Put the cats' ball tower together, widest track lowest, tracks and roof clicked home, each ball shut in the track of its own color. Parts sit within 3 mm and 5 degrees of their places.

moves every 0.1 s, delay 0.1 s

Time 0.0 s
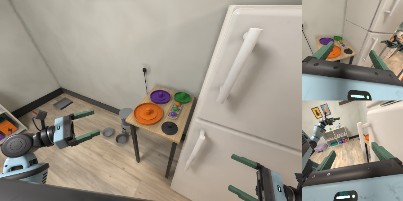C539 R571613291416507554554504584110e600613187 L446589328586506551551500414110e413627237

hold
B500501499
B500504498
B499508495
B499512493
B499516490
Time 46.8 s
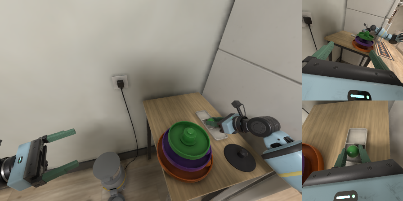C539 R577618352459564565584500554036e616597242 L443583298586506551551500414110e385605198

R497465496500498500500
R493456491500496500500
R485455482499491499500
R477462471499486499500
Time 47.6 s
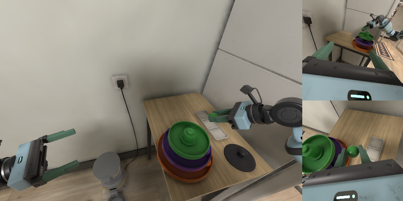C539 R563591334443566550565499576036e623588244 L443583298586506551551500414110e385605198

R468484458498481499500
R469485459498481499500
R473490465499483499500
R479497472499485500500
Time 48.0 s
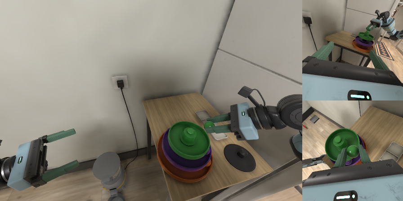C539 R550584316434568532542499591036e624586244 L443583298586506551551500414110e385605198

R487505483499490500500
R495510493499494500500
R499508498
hold
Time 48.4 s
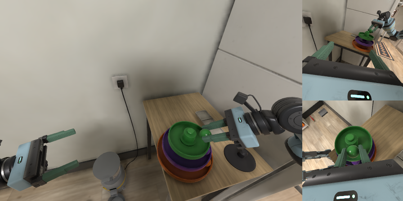C539 R545586310430568522530500595036e623587245 L443583298586506551551500414110e385605198

hold
hold
R500508501
R500515501
R500518500
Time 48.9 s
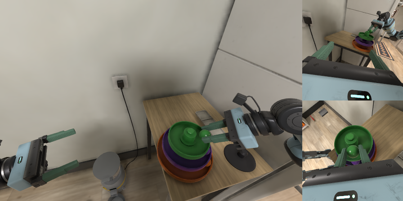C539 R545587310430568522530500595036e623588244 L443583298586506551551500414110e385605198

R500515500500500500513
R500509500
hold
R500501500
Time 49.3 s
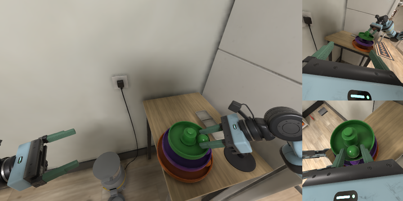C539 R545594310430568522530500595049e623590241 L443583298586506551551500414110e385605198

hold
R500500500
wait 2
R501492500
R503486500501501500500
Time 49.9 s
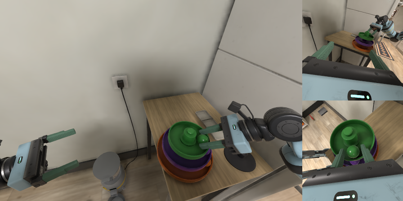C539 R545594310430568522530500595049e623590241 L443583298586506551551500414110e385605198

R510488499501505500500
R519495498501509501500
R529503498501514502500
R536509498501517502500
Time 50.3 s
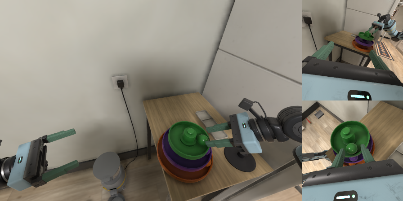C539 R551589310432567530539499592049e626588238 L443583298586506551551500414110e385605198

R539512498501518502500
R539513498502518502500
R539513498502518502500
R539513497502518502500
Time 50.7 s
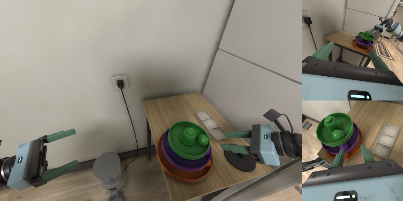C539 R570595309442564550565499576049e635583215 L443583298586506551551500414110e385605198

R540513497502519502500
R539512497502518502500
R536512498501517501500
R532511498501515501500
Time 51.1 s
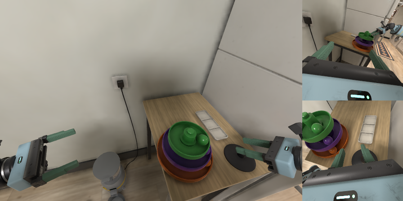C539 R585600308454561564581499559049e637579203 L443583298586506551551500414110e385605198

R524508498501511501500
R515505498500507500500
R507502500500503500500
R502501500500501500500
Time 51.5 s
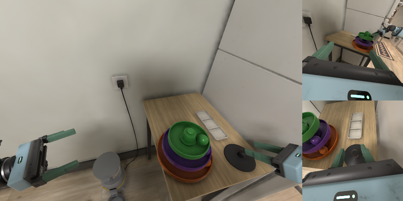C539 R594603307463560571588500547049e634582195 L443583298586506551551500414110e385605198

R500501500
hold
hold
hold
R499507502
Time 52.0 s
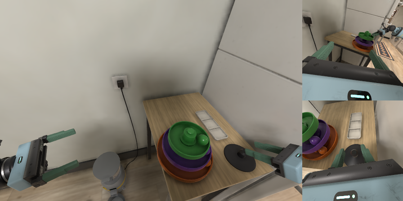C539 R594603307463560571589500546049e634582195 L443583298586506551551500414110e385605198

R498516503e491516501
R497524504e484527501
R496527505
R496523504
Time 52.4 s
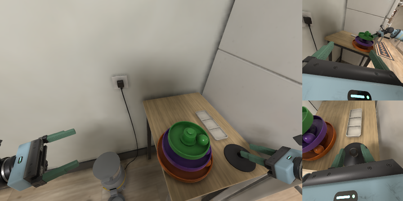C539 R593611308463560571589500546049e631588195 L443583298586506551551500414110e385605198

R498516503
R499508501
hold
R500500500
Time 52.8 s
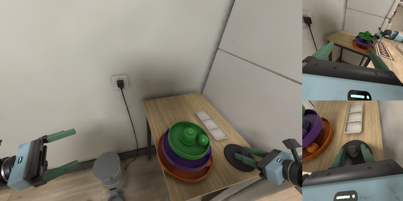C539 R592616309463560571589500546049e628593196 L443583298586506551551500414110e385605198

R500500500500500500469
hold
hold
hold
hold
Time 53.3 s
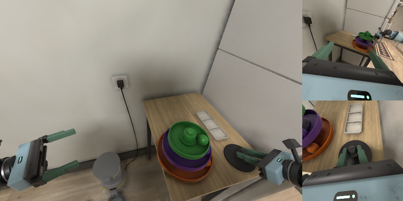C539 R592616309463560571589499546028e628593196 L443583298586506551551500414110e385605198

hold
R500492500e497505501
R500481500e495507504
R499465500e502499508
R497453500500499500500
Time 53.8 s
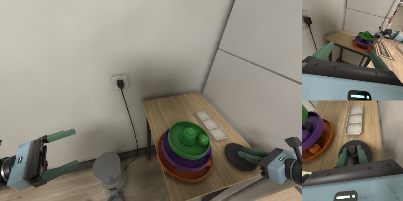C539 R592613309463560571589500546028e627594196 L443583298586506551551500414110e385605198

R492448501500497500500
R485449502500494500500e508492528
R475454502500490500500e501501537
R465460503500486501500e498502544
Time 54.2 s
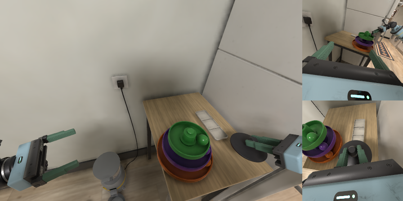C539 R589592310460560569587500550028e631589204 L443583298586506551551500414110e385605199

R458470504500483500500e498498545
R455479504500481500500e496496544
R454486504500481501500
R454490504500481501500
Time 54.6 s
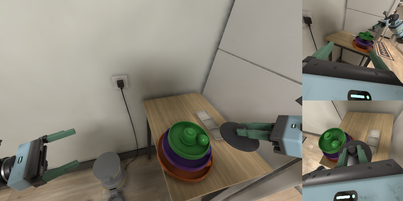C539 R571578311445561558572500569028e630589223 L443583298586506551551500414110e385605198

R454491503500481500500
R454491503500481500500
R454491503500481500500
R456492503500481501500
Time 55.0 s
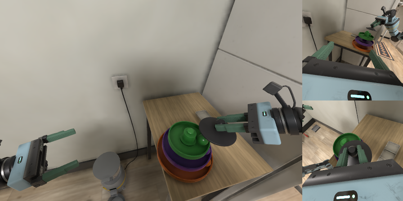C539 R551574313431561540550500587028e624589241 L443583298586506551551500414110e385605198

R462496502500484501500
R470501501500486500500
R482507501500490500500
R493511500500495500500
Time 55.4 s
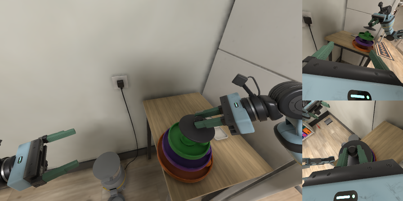C539 R535572313423560521527501596028e614589256 L443583298586506551551500414110e385605198

R499509500500498500500
hold
hold
hold
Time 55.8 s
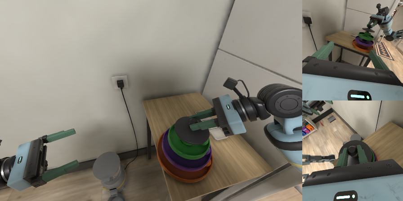C539 R533576314422560517522501598028e612590256 L443583298586506551551500414110e385605198

R500501500
R500503500501500501500
R500505500
R500506500
R500506500
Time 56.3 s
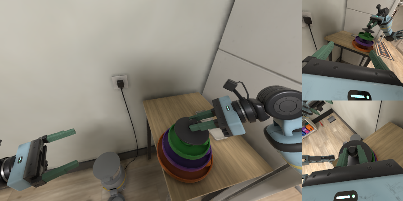C539 R533577314422560518522500598028e612591255 L443583298586506551551500414110e385605198

R500506500
R500505500
R500505500
R500506500
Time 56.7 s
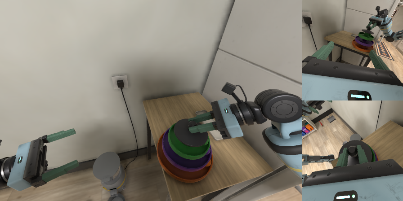C539 R533579314422560518522500598028e612592254 L443583298586506551551500414110e385605198

R500507500
R500509500
R500511500
R500514500
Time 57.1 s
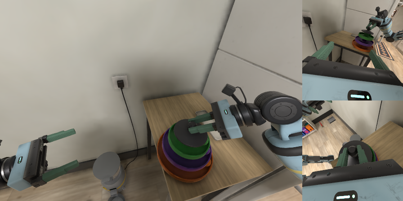C539 R533580314421558518522499598028e612593253 L443583298586506551551500414110e385605199

R500516500499500498500
R500501501500500499500
R500501500498500498500
hold
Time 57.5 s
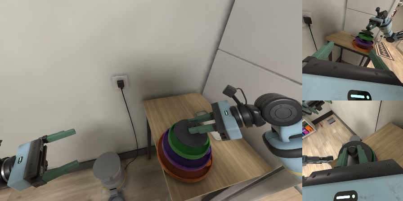C539 R533580314421558519522498597028e613594252 L443583298586506551551500414110e385605199

hold
hold
hold
R500500500498500499500
R500499500
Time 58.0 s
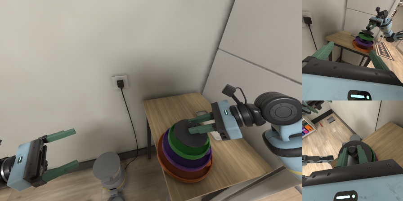C539 R533580314421559519522499597028e612593253 L443583298586506551551500414110e385605198

R500498500499500499500
hold
hold
R500500500500500500500
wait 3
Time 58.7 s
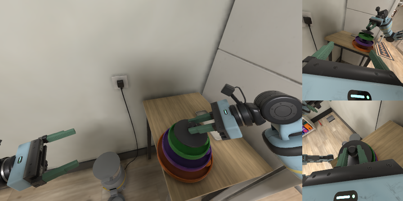C539 R533580314422560518522499597028e612592253 L443583298586506551551500414110e385605198

R500500500500500500514
hold
hold
hold
hold
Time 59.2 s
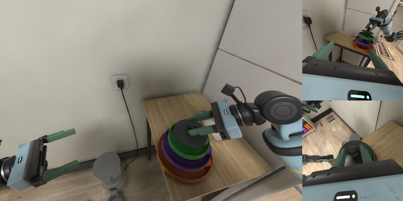C539 R533580314422560519522499597042e612592253 L443583298586506551551500414110e385605198

hold
R502491499499500500504
R506480498499500500526
R517471496
R528468493500500500533
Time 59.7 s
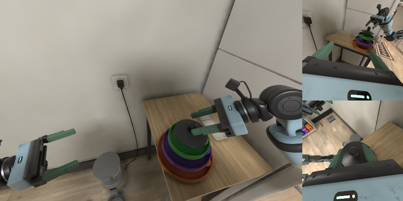C539 R535574313422560518522500597066e613590255 L443583298586506551551500414110e385605198

R535471492
R536479492500500500518
R528487494
R517492496
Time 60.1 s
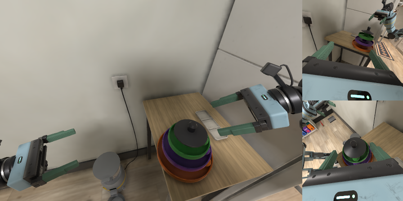C539 R549563310422560519523499597100e620583252 L443583298586506551551500414110e385605198

R508496498
hold
hold
hold
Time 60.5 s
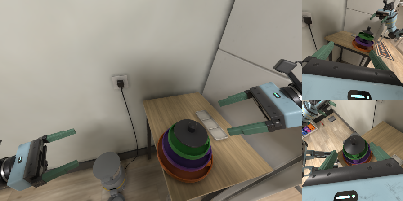C539 R552562309422560518522499597100e623582250 L443583298586506551551500414110e385605198

hold
hold
hold
hold
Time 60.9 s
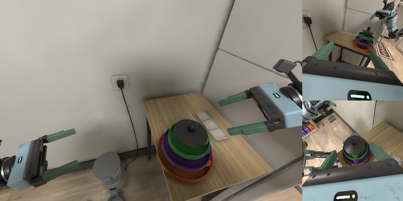C539 R552562309422560518522499597100e623582251 L443583298586506551551500414110e385605198

hold
hold
hold
hold
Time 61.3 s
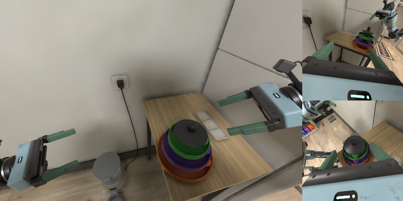C539 R552562309422560518522499597100e623582251 L443583298586506551551500414110e385605198

done
